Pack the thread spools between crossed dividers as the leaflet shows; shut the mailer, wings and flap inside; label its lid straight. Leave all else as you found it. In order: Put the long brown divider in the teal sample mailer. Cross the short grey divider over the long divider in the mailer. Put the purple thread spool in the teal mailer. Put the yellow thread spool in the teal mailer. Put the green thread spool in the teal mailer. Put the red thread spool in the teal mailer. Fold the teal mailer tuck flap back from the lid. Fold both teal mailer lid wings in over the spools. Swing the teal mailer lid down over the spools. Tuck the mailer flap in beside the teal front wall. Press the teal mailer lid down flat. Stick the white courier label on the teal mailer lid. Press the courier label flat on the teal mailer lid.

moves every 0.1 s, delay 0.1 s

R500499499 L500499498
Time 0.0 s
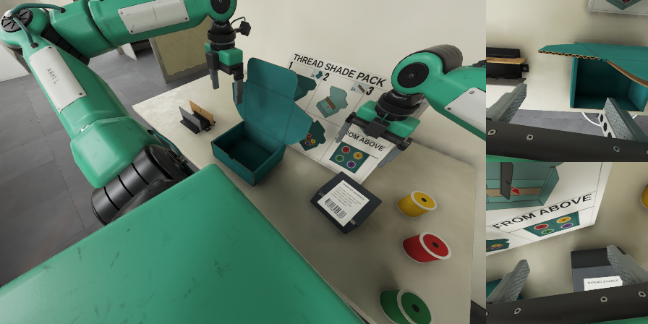C551 R584585326500600500564500423110e625543243 L489566369500600500565500424110e400526347 E550551

R500497499 L499497499
R500493498e499495501 L499493499e501494501
R500487498e500488501 L500487498e501488501
R500482498e499483501 L500481498e501482501
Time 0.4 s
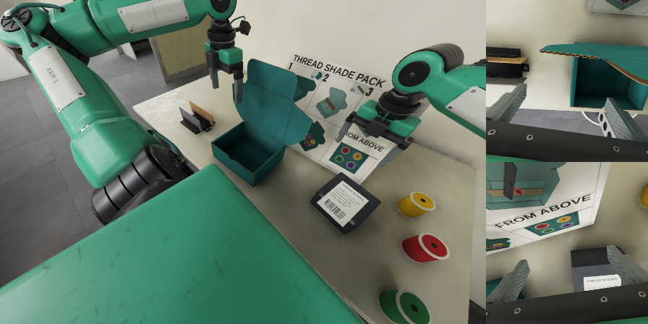C551 R584585326500600500564500423110e625543243 L489565369500600500565500424110e400526347 E550551

R500478499e499481502 L500477498e501479500
R500474499e498479502 L499474499e502477500
R499476499e499480501 L499477499e501479501
R499477498e499479501 L500478498e501479501
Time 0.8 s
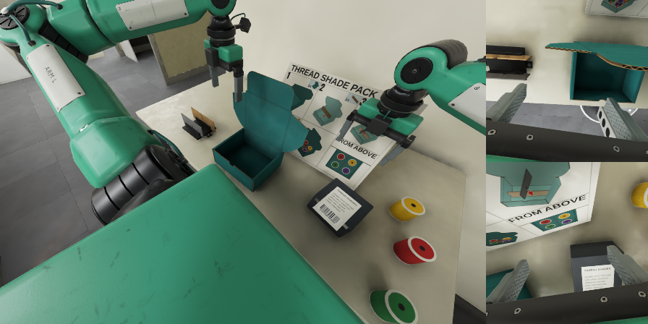C551 R584583326500600500564500423110e625542243 L488564369500600500564500424110e400525347 E550551

R500480498e499481501 L500480498e501480501
R500480499e499482501 L500479499e501480501
R500481499e499482501 L500480499e501481501
R500482498e499483501 L499481498e501482501
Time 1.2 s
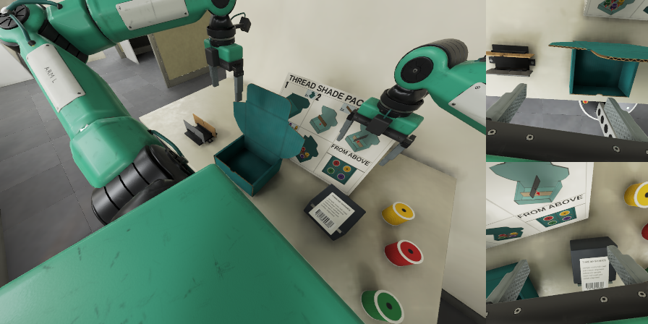C551 R584583326500600500564500423110e625542243 L489563369500600500564500424110e400525347 E550551

R500481498e500483501 L499482498e501482501
R500480499e499481501 L500480498e501480501
R500481499e499482501 L500481498e501481501
R500480498e499482501 L500480498e501481501
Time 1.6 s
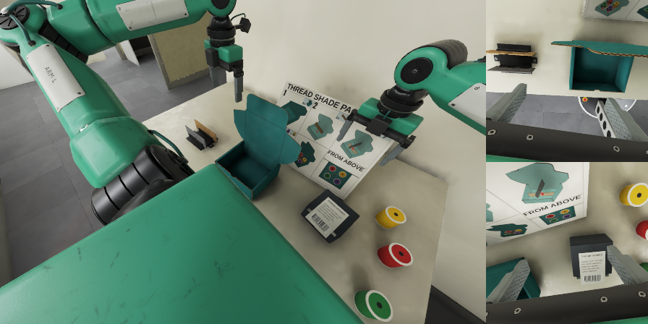C551 R584583326500600500564500423110e625543243 L489564369500600500564500424110e400526347 E550551

R499480498e499482501 L500480499e501482501
R500482499e499484501 L499482499e501483501
R500483499e499484502 L499482498e501483501
R500482498e499483501 L500482498e501482502
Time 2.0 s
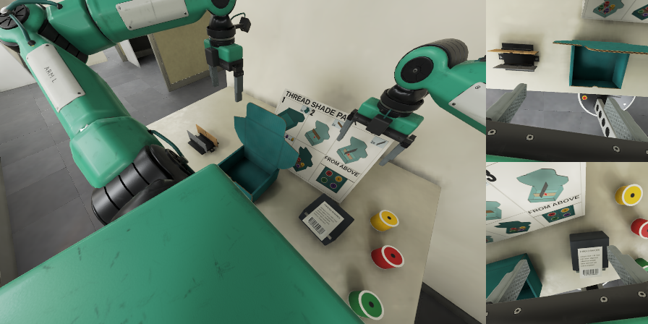C551 R584583326500600500564500423110e625542243 L488564369500600500564500424110e400525347 E550551

R499480498e499481501 L500481498e501481502
R500482498e500482501 L499482498e501481502
R500487498e500485501 L499486498e500485502
R500493498 L500492498
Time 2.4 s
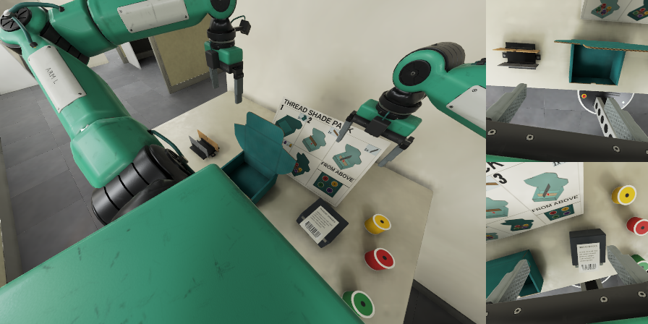C551 R584585326500600500564500423110e625543243 L488566369500600500565500424110e400526347 E550551

R500497499 L500497499
hold
hold
hold
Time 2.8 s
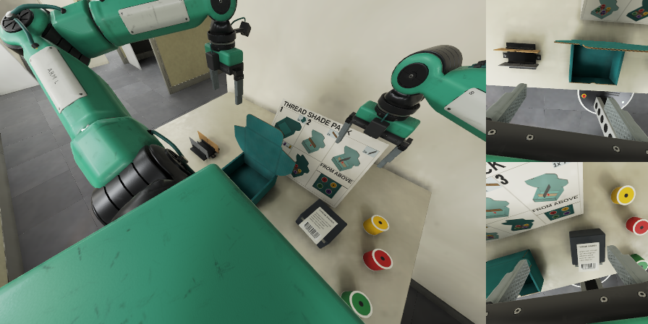C551 R584585326500600500564500423110e625543243 L489566369500600500564500424110e400526347 E550551

hold
R500499498
R502499498 B499501500
R503499498 B498503500
R503499497 B498504500
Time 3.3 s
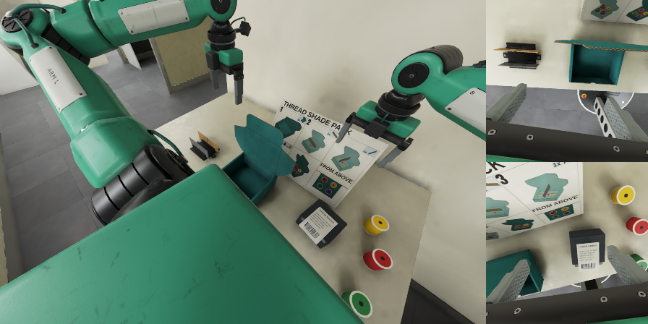C551 R585585326500600500564500423110e625543243 L488566369500600500564500424110e399526347 E550551

R503499497 B498504500
R505499497 B497504500
R507499496 B496505500
R507498495 B496507500
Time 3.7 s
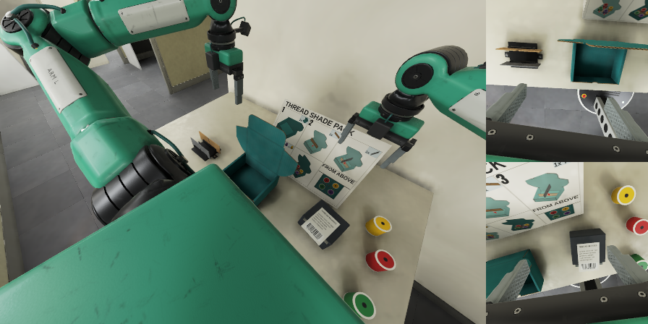C551 R587585325500600500564500423110e626543241 L489566369500600500565500424110e399526347 E550551

R507498495 B496508500
R508499496 B495508500
R510500496 B495508500
R511499494 B494509500
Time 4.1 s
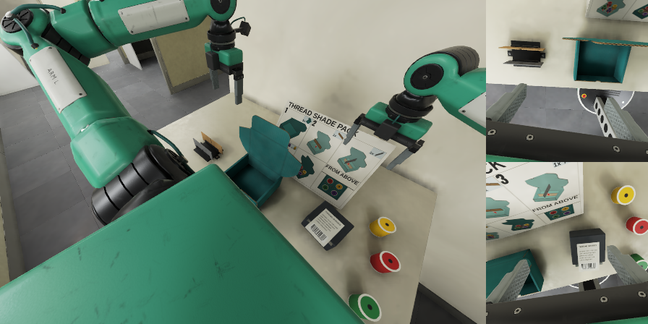C551 R590585324500600500564500423110e628544239 L488566369500600500564500424110e399526347 E550551

R512498494 B494510500
R511499494 B493511500
R511499495 B493511500
R512499495 B493512500
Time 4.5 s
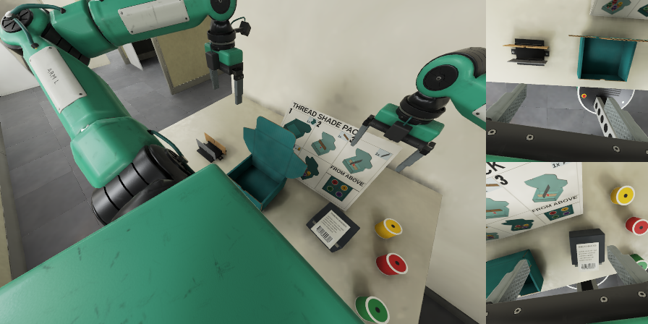C551 R595585322500600500564500423110e629544236 L488566369500600500564500424110e399526347 E550551

R514499494 B493512500
R514499494 B492513500
R515499493 B491513500
R515499493 B491514500
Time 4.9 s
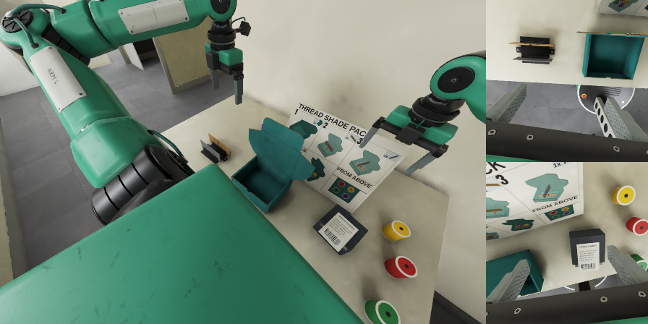C551 R601585321500600500564500424110e631544233 L488566369500600500564500424110e399526347 E550551

R514499493 B492514500
R515499493 B492514500
R516499494e504497491 B491514500
R516499493 B491514500
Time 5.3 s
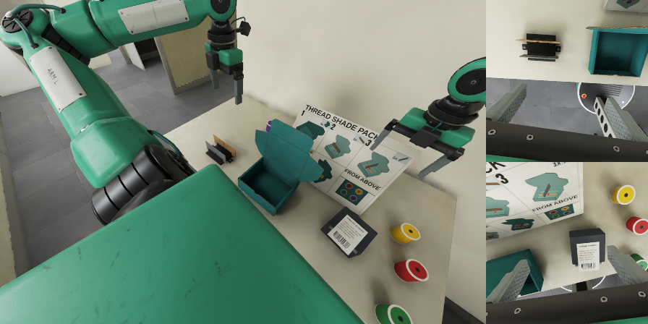C551 R608585318500600500564500423110e634545230 L489566369500600500564500424110e400526347 E550551

R516498492 B491514500
R515499493 B491514500
R516499494 B491515500
R516499493 B491515500
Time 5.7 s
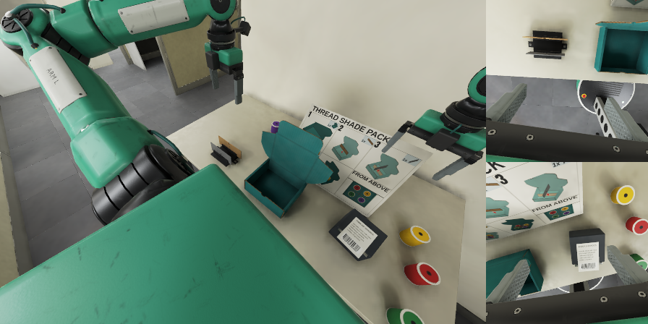C551 R615585316500600500564500423110e635544226 L488565369500600500564500424110e399526348 E550551

R516499493 B491514500
R515499493 B491514500
R515499493 B491514500
R515499494 B492514500
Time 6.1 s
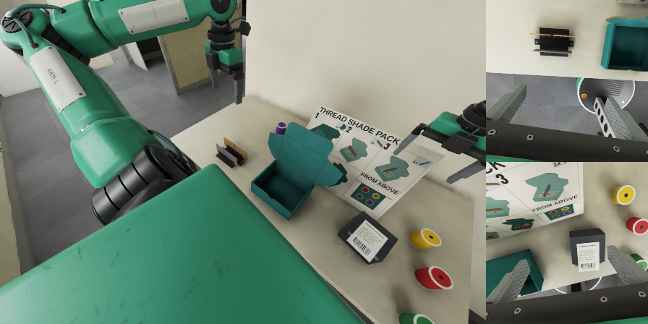C551 R622585314500600500564500423110e637545222 L488565369500600500564500424110e399526347 E550551

R514499494 B492513500
R514500494 B492513500
R514500493 B492513500
R513499493 B493512500
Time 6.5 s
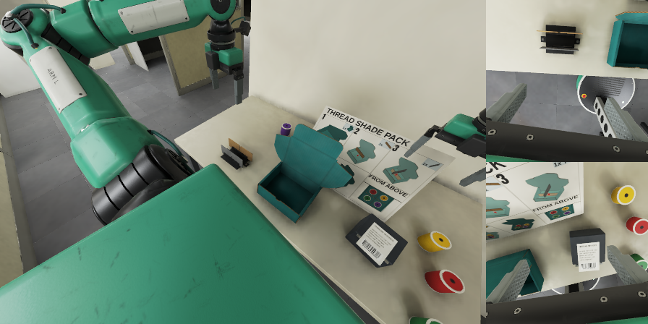C551 R629585312500600500564500423110e638545219 L488565369500600500564500424110e399526347 E550551

R512499494 B493511500
R512499495 B493511500
R512499495 B493511500
R510499495 B494510500
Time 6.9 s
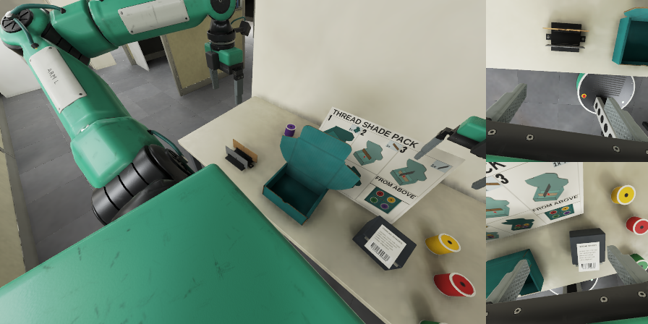C551 R634585310500600500564500423110e639546218 L488565369500600500564500424110e399526347 E550551

R509499495 B495509500
R510499495 B495508500
R509500495e500496499 B495508500
R507499495e500496499 B495507500
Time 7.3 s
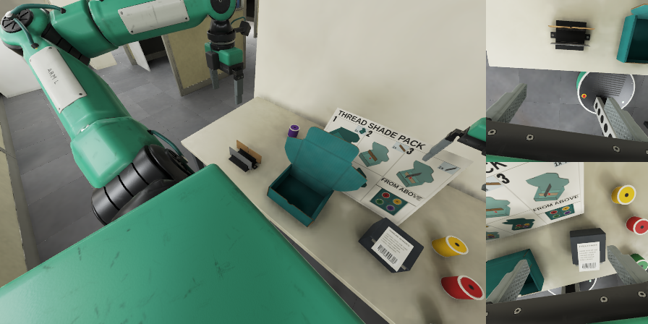C551 R639585308500600500564500423110e640545216 L488565369500600500564500424110e399526347 E550551

R506498496 B496506500
R506498497 B497505500
R505500497 B498504500
R504500498 B498504500
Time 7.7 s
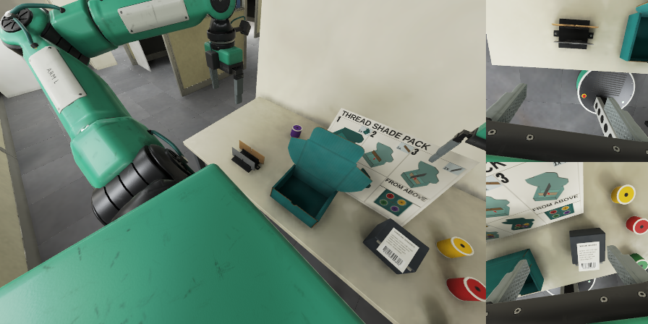C551 R642585307500600500564500423110e640544215 L488565369500600500564500424110e400526347 E550551

R503499498
B499502500
R501499497
hold
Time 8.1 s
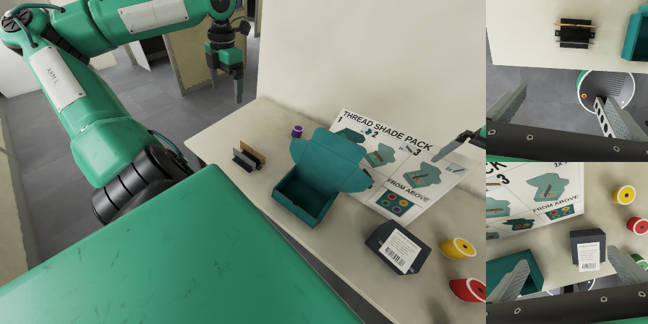C551 R643585307500600500564500423110e640544214 L488565369500600500564500424110e400526347 E550551

R500499498
hold
hold
hold
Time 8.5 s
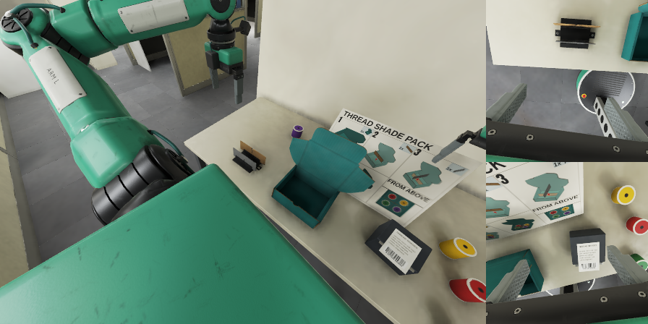C551 R643585307500600500564500423110e640544214 L488565369500600500564500424110e399526347 E550551

E492499
E468496
E435491
E405487
E390485
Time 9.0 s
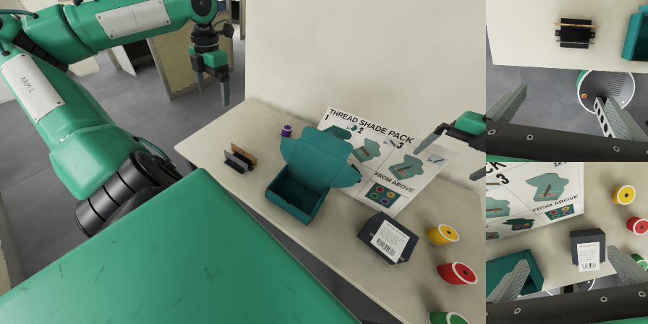C550 R633585322500600500573500431110e641545230 L473565366500600500573500431110e387526335 E544550

E395486
E419490
hold
hold
